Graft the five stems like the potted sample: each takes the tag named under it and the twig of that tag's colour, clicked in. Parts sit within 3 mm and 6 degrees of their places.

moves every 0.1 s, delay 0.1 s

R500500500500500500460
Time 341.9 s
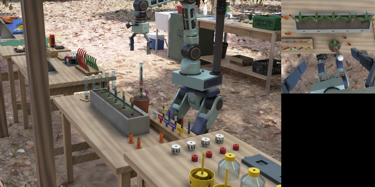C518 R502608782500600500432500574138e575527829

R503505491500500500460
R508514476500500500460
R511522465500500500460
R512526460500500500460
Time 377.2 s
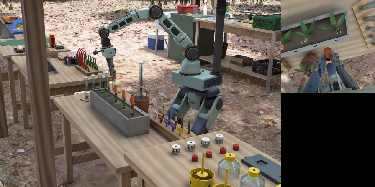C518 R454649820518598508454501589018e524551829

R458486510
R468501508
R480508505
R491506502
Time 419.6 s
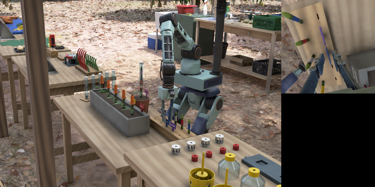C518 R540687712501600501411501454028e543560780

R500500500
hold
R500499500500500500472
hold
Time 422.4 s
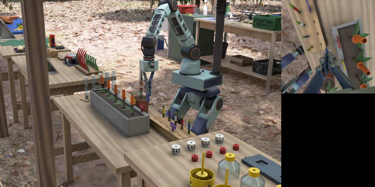C518 R512655743500600500411500454002e544541811

R465494538
R465497538
R465499539
R465503539e490503519
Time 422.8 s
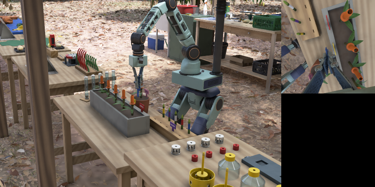C518 R497652759501600500411500454002e543539820

R466506537
R468513535
R472518531
R479523523
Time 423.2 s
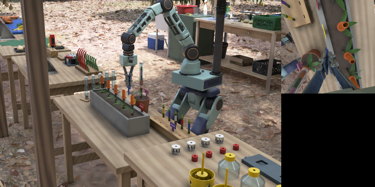C518 R483656775501600500411501454002e538541827

R489522513
R496514505
R499505501
hold
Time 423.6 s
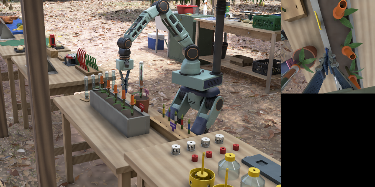C518 R478664780500600500411500454002e533544829

hold
hold
R500502500
R500505500
R501511500
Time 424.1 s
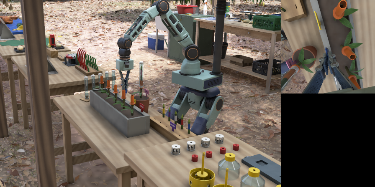C518 R478664780500600500411500454002e533544829

R501516500
R500518500
R499515500
R500508500
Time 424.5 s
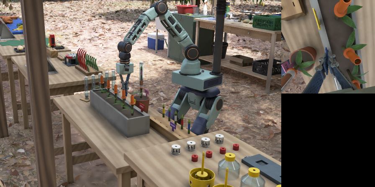C518 R478670780501600500411500454002e530547828

hold
hold
R500500500500500500522
hold
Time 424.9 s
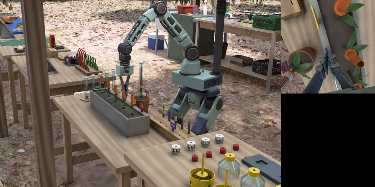C518 R478672780500600500411500454002e529547827

hold
hold
hold
hold
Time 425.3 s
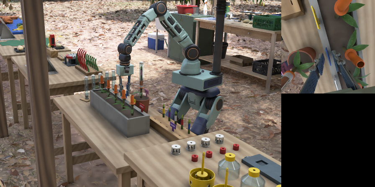C518 R478672780500600500411500454028e529547827

R500494500
R500482500
R507474491
R519474477
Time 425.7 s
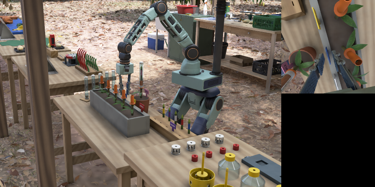C518 R478669780500600500411500454028e531546828

R529480466
R533488461
R534494459
R534497459
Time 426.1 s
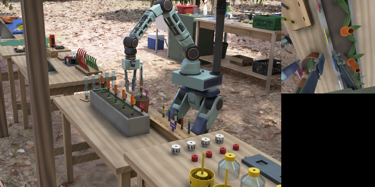C518 R489660767500600500411500454028e538542823

R534498459
R535499459
R535500458
R534501459
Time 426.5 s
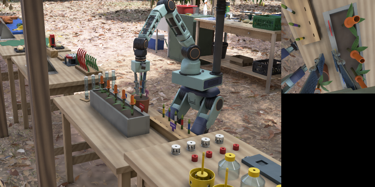C518 R504659749500600501411500454028e541542814

R534502459
R535502459
R535503459e501511475
R534504458
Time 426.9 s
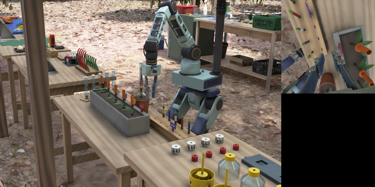C518 R519659732500600501411500454028e543544803

R534506459
R535507459
R534509460
R532511461
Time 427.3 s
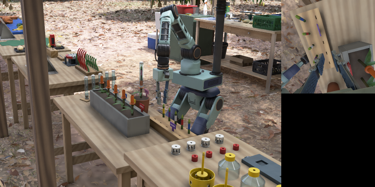C518 R535662713500600501411501454028e545551790

R527513467
R520516476
R512513486
R505506494
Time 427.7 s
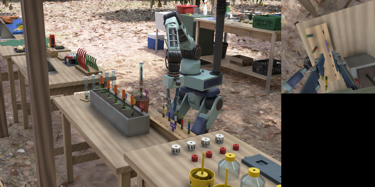C518 R546668699500600501411501454028e549559778

hold
hold
R499522500
R499543500
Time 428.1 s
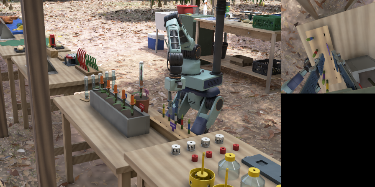C518 R548669698500600501411500454028e549560776

R500547500
R500534500
R500518500
hold
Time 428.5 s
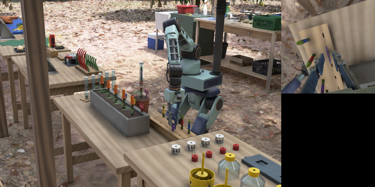C518 R548686698500600501411501454028e547568771

hold
hold
R500500500500500500472
hold
hold
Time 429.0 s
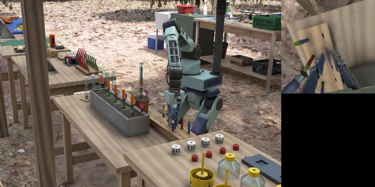C518 R547688698500600500411500454028e547568770

hold
hold
hold
hold
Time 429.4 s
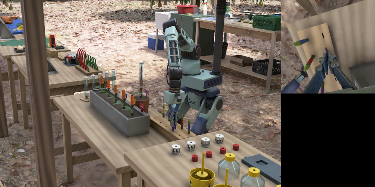C518 R548688698500600500411500454002e547568770

hold
R500499500
R500493500
R500485500
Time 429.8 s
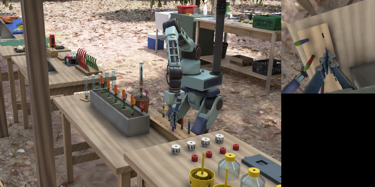C518 R548687698500600500411500454002e547568770

R500479500
R499475502
R493468510
R487463517
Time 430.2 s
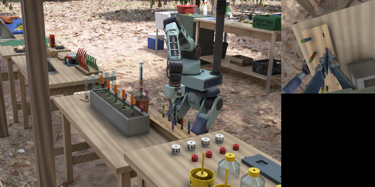C518 R547678698500600500411500454002e548564773

R490475513
R496492505
hold
hold
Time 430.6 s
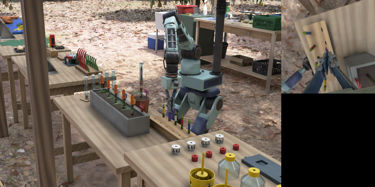C518 R544669703500600500411500454002e548557780

R491489513
R481479527
R474475536
R472478539e492480536
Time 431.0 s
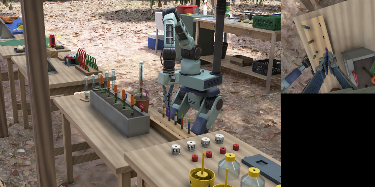C518 R538663710500600500411500454002e547553786

R470480541e494481536
R470482542
R470485542
R470487542
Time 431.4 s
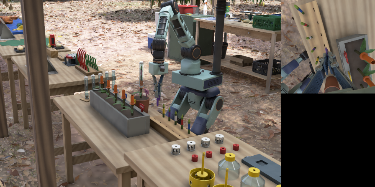C518 R526655728500600499411500454002e546544802

R469488542
R469489542
R469490543
R469491544
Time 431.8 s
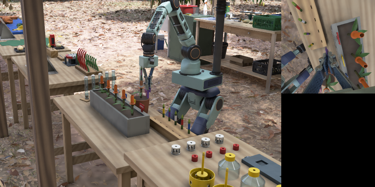C518 R512650747500600500411500454002e547538814

R469493544
R468494543
R468495544
R469496544
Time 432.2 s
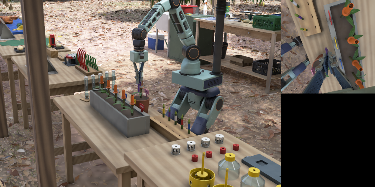C518 R498647766500600500411500454002e549535824

R469498544500500500500
R468499544
R468500544
R469500543e489505517
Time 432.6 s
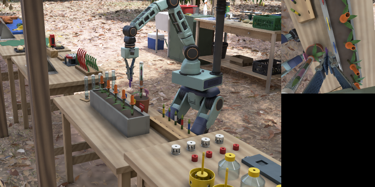C518 R485646785501600499411500454002e548535831

R469502543
R468504543
R468506544
R469508544
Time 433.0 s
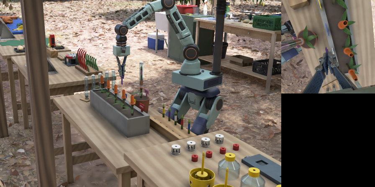C518 R471647804501600499411500454002e543538838

R470511543
R470515541
R471521539
R476525533
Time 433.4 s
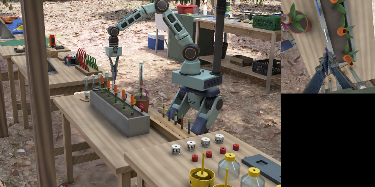C518 R458653823501600499411501454002e534543845

R484527522
R491525512
R496515504
hold
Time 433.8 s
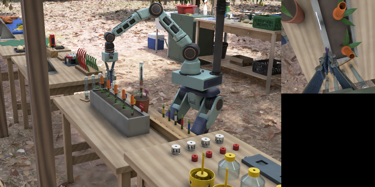C518 R451663831501600499411500454002e526550849

R501500500
hold
hold
hold
R500502500
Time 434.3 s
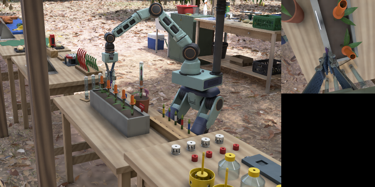C518 R451664831500600499411500454002e526551849

R500505499
R500511499
R500516500
R500517500
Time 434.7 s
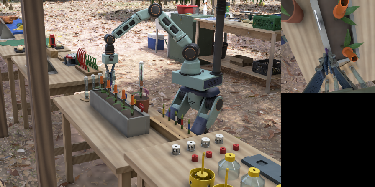C518 R451667831500600500411500454002e525552849

R500515500
R500509500
hold
hold
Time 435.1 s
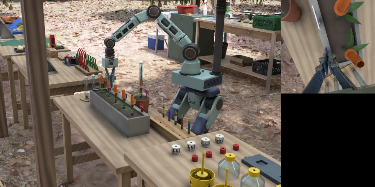C518 R452672831500600500411500454002e523554849

R500500500500500500526
hold
hold
hold
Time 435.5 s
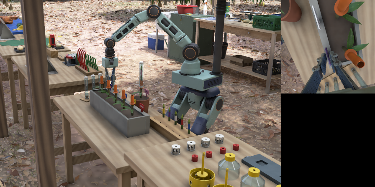C518 R452672831500600500411500454020e523554849

hold
hold
R500493500
R500481500
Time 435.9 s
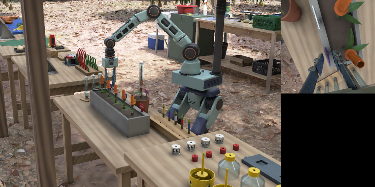C518 R452672831500600500411500454032e523554849

R504468496
R513459488
R520455480
R524455477
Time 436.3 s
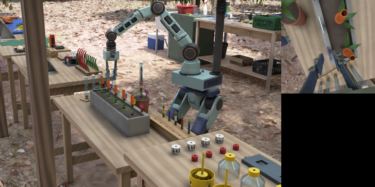C518 R455657828500600499411500454032e529548848

R525458476
R526459475
R528461473
R529464472
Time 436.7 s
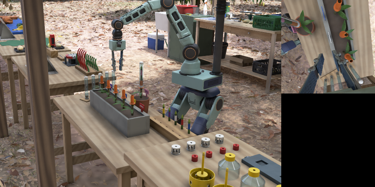C518 R466639817499600500411499454032e543538843

R531466470
R533469469
R533472468
R535474466
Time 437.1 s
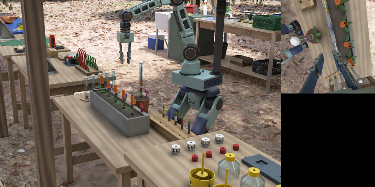C518 R480624804500600500411499454032e557531837

R536478465
R538483464
R539489463
R538494463
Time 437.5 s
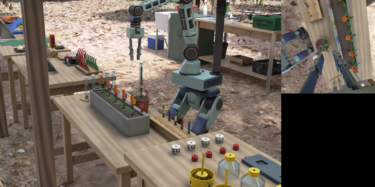C518 R496615789500600500411500454032e569528833

R539501462
R539508463
R537516464
R535524466
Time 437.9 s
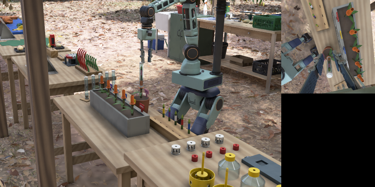C518 R513617772500600500411500454032e576527830

R531531469
R528536472
R526542475e475505493
R522545479
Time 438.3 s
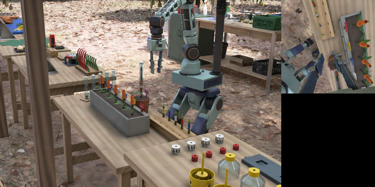C518 R526631759500600501411500454032e572528827

R518547482
R517549484
R513548487
R510546490
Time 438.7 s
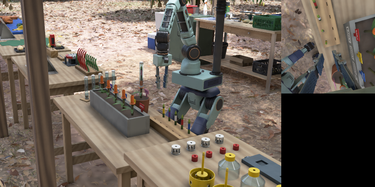C518 R535652752501600501411501454032e558532821

R508540493
R506530495
R503518497
R501508499
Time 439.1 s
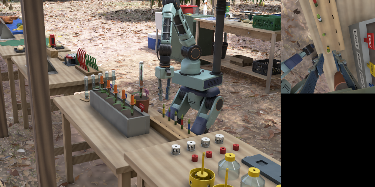C518 R538668749501600500411501454032e549538813

hold
hold
hold
R500515500
R500532500
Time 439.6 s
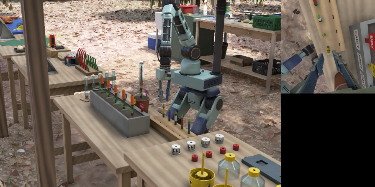C518 R538669749500600500411500454032e548538812

R500539500
R500536500
R500531500
R500524500
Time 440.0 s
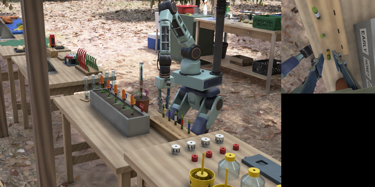C518 R538684749501600500411501454032e542545803

R500513500
hold
hold
hold
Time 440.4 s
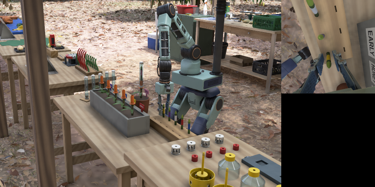C518 R538691749501600500411501454032e540548799

hold
R500500500500500500477
hold
hold
hold
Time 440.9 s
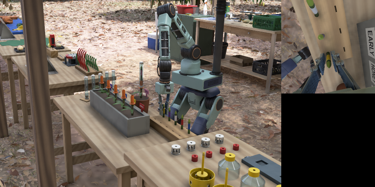C518 R538690749501600500411500454016e540548799

hold
hold
R500494500
R500484500
R500474500500504500500
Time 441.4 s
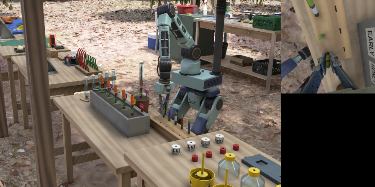C518 R538690749501600500411500454011e540548800

R500467501500512500500
R500473500500513500500
R501487500
hold
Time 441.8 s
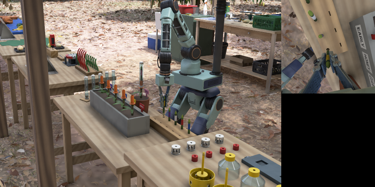C518 R538678749500600500406500465011e546541806

hold
hold
R487493500500508500500
R476485500500515500500
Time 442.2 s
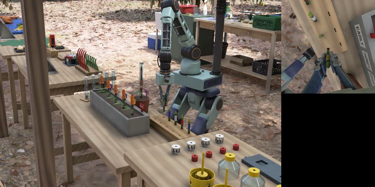C518 R538677749500600500405500467011e546541807

R472480500500518500500
R474479499500518500500
R475479499500518500500
R475478500500518500500
